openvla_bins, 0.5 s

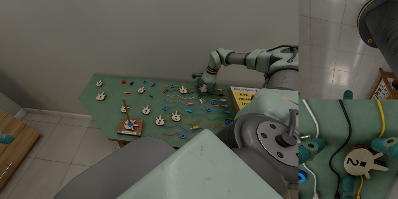R 352 -61 796, 0 64 77, 53 -65 54, 73, tips 0 -45 147, 39 22 146, -39 22 147. L -381 122 233, 0 64 77, 83 -43 36, 142, tips 0 82 147, 71 -41 147, -71 -41 147. Base. Head -34 50. Camera 598, 0 -64 -77

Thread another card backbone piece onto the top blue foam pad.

128 133 133 128 128 128 96 128 138 122 121 124 125 134 125 125 128 128 128 128 128 128 255 128 128 128 128 128 128 128 128 128 128 128 128 128 128
